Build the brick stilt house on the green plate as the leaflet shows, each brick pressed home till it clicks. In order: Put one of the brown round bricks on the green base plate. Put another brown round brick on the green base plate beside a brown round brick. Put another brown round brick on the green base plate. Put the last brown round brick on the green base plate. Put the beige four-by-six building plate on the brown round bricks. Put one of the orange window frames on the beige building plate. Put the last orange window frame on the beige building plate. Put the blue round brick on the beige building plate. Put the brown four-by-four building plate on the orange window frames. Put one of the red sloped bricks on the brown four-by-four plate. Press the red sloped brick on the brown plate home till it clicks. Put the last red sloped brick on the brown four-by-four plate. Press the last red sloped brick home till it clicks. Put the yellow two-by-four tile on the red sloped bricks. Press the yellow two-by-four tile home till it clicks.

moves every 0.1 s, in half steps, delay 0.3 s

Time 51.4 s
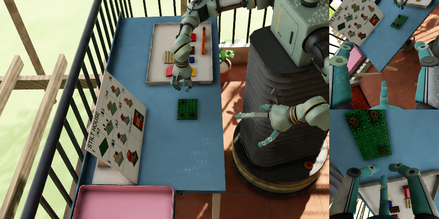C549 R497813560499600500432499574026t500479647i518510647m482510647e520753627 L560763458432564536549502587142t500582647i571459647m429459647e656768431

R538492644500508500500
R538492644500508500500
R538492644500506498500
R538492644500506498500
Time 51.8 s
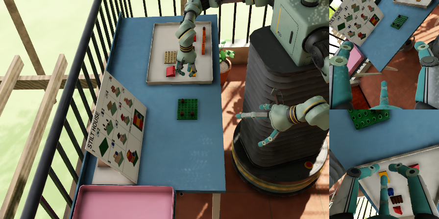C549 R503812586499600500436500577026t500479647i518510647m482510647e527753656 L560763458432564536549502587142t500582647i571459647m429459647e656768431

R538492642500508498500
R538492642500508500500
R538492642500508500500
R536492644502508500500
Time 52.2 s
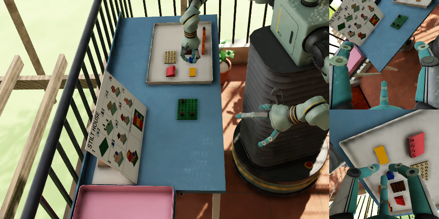C549 R509811610499600500439500579026t500479647i518510647m482510647e540750677 L560763458432564536549502587142t500582647i571459647m429459647e656768431

R536492644502508500500
R538492642500508498500
R538492642500508498500
R538492642500508500500
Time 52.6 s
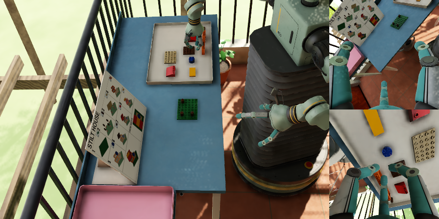C549 R514810630499600499443500582026t500479647i518510647m482510647e552747690 L560763458432564536549502587142t500582647i571459647m429459647e656768431

R536492642500508500500
R538492642500506500500
R536492640500508500500
R537494636
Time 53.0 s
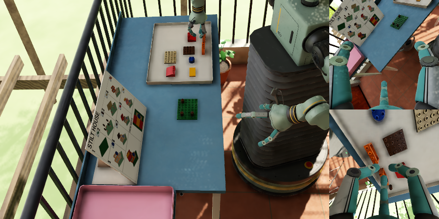C549 R521809657500600500447500585026t500479647i518510647m482510647e575739705 L560763458432564536549502587142t500582647i571459647m429459647e656767431

R532510613502506500500
R523526586502504500500
R514538550
R507538525500502500500
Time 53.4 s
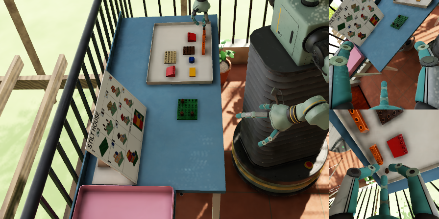C549 R527808680500600499450501587026t500479647i518510647m482510647e590733710 L560763458432564536549502587142t500582647i571459647m429459647e656767431

R505528509
R502518500
R502508498
hold
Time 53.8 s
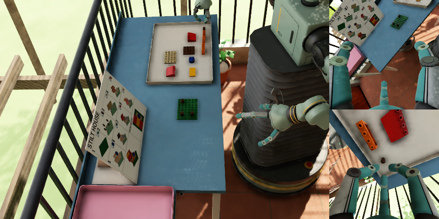C549 R529813688500600500451500587026t500479647i518510647m482510647e592733710 L560763458432564536549502587142t500582647i571459647m429459647e656767431

hold
hold
hold
hold
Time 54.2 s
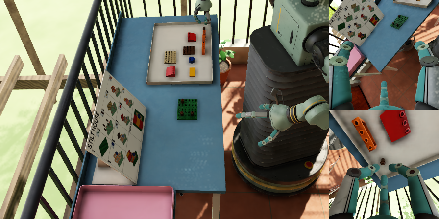C549 R529816688500600500452500588026t500479647i518510647m482510647e592733710 L560763458432564536549502587142t500582647i571459647m429459647e656767431

R502498498
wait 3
R503512494
R503526490
R504536488
R503538492
R502536498
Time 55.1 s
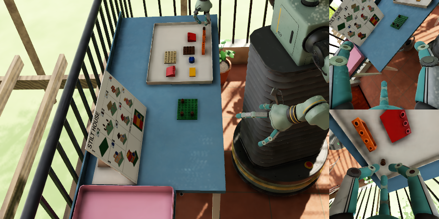C549 R529818688500600500452500588026t500479647i518510647m482510647e591733710 L560763458432564536549502587142t500582647i571459647m429459647e656767431

R502530500
R502520500
R502512500
hold
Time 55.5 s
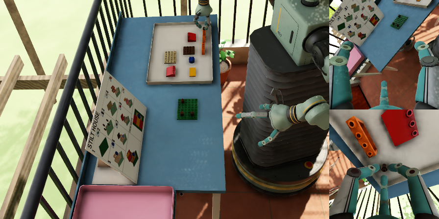C549 R529824687500600500452500588026t500479647i518510647m482510647e589735709 L560763458432564536549502587142t500582647i571459647m429459647e656767431

hold
hold
Rt500505500i496498500m504498500
Rt500506500
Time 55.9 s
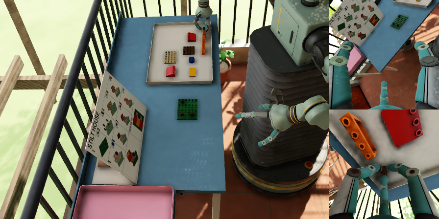C549 R529826687500600500452500588026t500479647i518510647m482510647e588735709 L560763458432564536549502587142t500582647i571459647m429459647e656767431

Rt500506500i495497500m505498500
Rt500506500i495497500m505498500
Rt500506500i495497500m505498500
Rt500504500i495497500m505497500
Rt500506497i492496496m507495496
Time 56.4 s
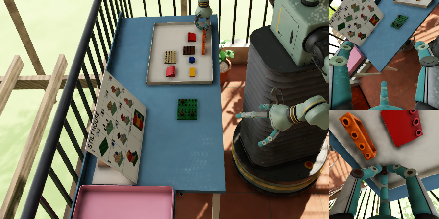C549 R529826687500600500452500588015t500486647i513508647m486508647e588735709 L560763458432564536549502587142t500582647i571459647m429459647e656767431

Rt500512493i485491490m515491490
Rt500517490i479488485m521488485
Rt500516490
Rt500515491m520489487
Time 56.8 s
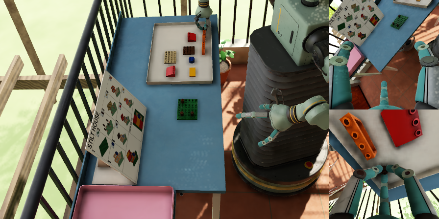C549 R529826687500600500452500588011t500487647i512507648m487507647e588735709 L560763458432564536549502587142t500582647i571459647m429459647e656767431

hold
hold
R502478498
R501456496
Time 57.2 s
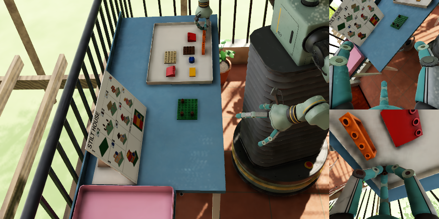C549 R529826687500600500452500588010t500488646i511506647m488507646e588735709 L560763458432564536549502587142t500582647i571459647m429459647e656767431

R499430478
R494420453
R489434418
R482458389
R481482368500500498500
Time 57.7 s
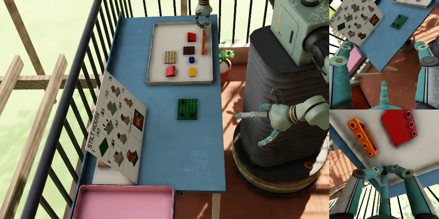C549 R529819685500600500452500588010t500488646i511506647m488507646e590734709 L560763458432564536549502587142t500582647i571459647m429459647e656767431

R478492360
R478496358
R478496358e392538450
R480496360e393540442
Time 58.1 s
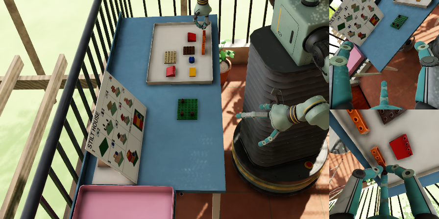C549 R526812667500600500452500588010t500488646i511506647m488507646e579738706 L560763458432564536549502587142t500582647i571459647m429459647e656767431

R480496360e388534431
R480498360e389538421
R478498358
R478496360
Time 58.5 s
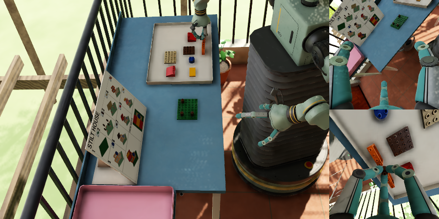C549 R522812644500600500452500588010t500488646i511506647m488507646e562745698 L560763458432564536549502587142t500582647i571459647m429459647e656767431

R478496360
R478496360
R480498360
R480498360
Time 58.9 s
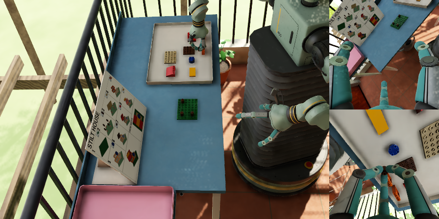C549 R518812620501600500452500588010t500488646i511506647m488507646e544750682 L560763458432564536549502587142t500582647i571459647m429459647e656767431

R480498360
R480498360
R478496360
R478496360
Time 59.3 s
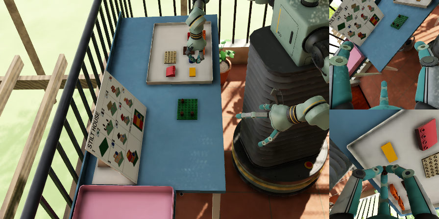C549 R515812600501600500452500588010t500488646i511506647m488507646e533753667 L560763458432564536549502587142t500582647i571459647m429459647e656768431

R478496360e466508360
R480498362e476508360
R481498368e485508365
R483506387
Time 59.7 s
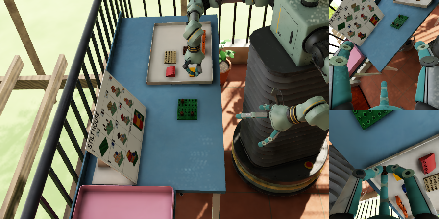C549 R511812576501600500452500588010t500488646i511506647m488507646e524754645 L560763458432564536549502587142t500582647i571459647m429459647e656768431

R488516410
R491528444
R497534473
R499528492
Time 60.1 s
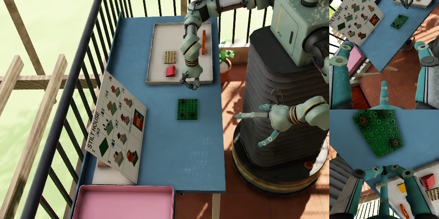C549 R507813552501600500452500588010t500488646i511506647m488507646e520755619 L560763458432564536549502587142t500582647i571459647m429459647e656768431

hold
hold
R502498502t500514493i480489486m520490487
hold
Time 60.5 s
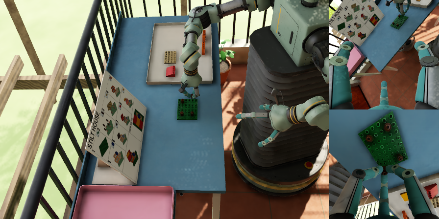C549 R506818546501600500452500588010t500488646i511506647m488507646e521758615 L560763458432564536549502587142t500582647i571459647m429459647e656767431

hold
hold
hold
R501498506
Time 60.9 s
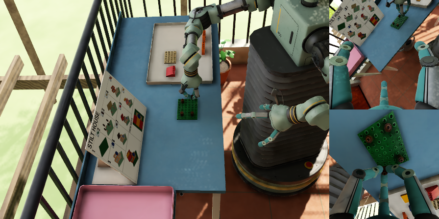C549 R506818546500600500452500588010t500488646i511506646m488507646e521758615 L560763458432564536549502587142t500582647i571459647m429459647e656767431

hold
hold
hold
R502496502
hold
